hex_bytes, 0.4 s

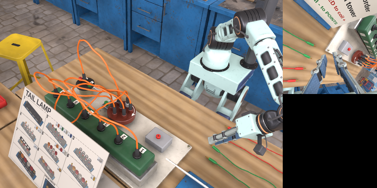R 285 768 593, -55 79 27, -83 -49 -25, 22. Base. Camera 905, 2 68 73, 100 -2 0

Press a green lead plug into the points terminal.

8BF4488039A45B427ED76800800800
